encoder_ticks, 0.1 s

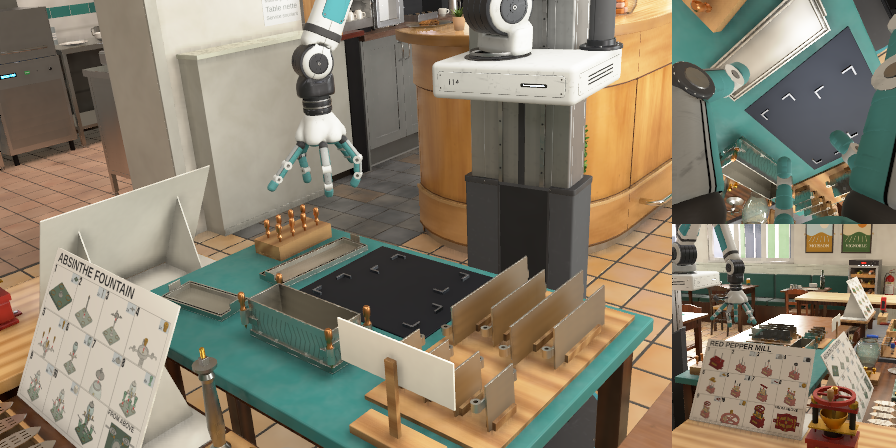R joints 29 31 122 1 28 -111, 441 -209 1043, 0 1 -100, 16 99 1, 105, tips 0 -62 147, 114 -37 128, 35 49 147, -35 49 147, -114 -37 128. Torso joints 885. Base. Camera 1497 718 1497, -71 -61 -37, -62 78 -9
2380,2398,3434,2064,2364,783,105,0,-62,147,114,-37,128,35,49,147,-35,49,147,-114,-37,128,885,0,0,2048

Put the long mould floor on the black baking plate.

2426,2422,3394,2051,2376,752,105,0,-61,147,113,-37,129,35,49,147,-35,49,147,-113,-37,129,885,0,0,2048
